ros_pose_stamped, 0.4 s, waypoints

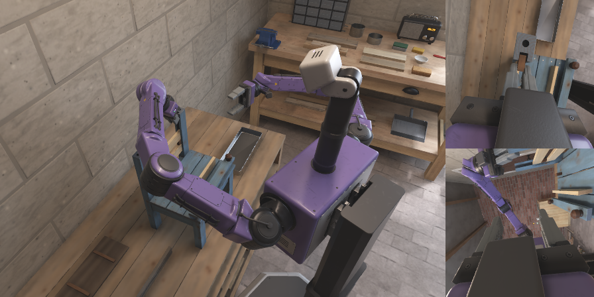R 527 -124 410, -9 100 0, 0 0 -100, 66. L 619 97 407, 16 -45 -88, -94 -35 1, 11. Base. Camera -212 657 1196, 51 -51 -69, -70 -71 0
right_pose: {position: {x: 0.5272, y: -0.1240, z: 0.4101}, orientation: {x: -0.706, y: -0.033, z: 0.032, w: 0.706}}
right_gripper: {position: 0.0662}
left_pose: {position: {x: 0.6192, y: 0.0969, z: 0.4071}, orientation: {x: 0.797, y: -0.551, z: 0.203, w: 0.144}}
left_gripper: {position: 0.0109}
base: {forward: 0.0000, left: 0.0000, turn_left: 0.000}

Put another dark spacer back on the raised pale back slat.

right_pose: {position: {x: 0.5275, y: -0.1240, z: 0.4099}, orientation: {x: -0.706, y: -0.033, z: 0.032, w: 0.707}}
left_pose: {position: {x: 0.6205, y: 0.0947, z: 0.3536}, orientation: {x: 0.797, y: -0.550, z: 0.204, w: 0.144}}
left_gripper: {position: 0.0001}
base: {forward: -0.0002, left: 0.0000, turn_left: 0.000}
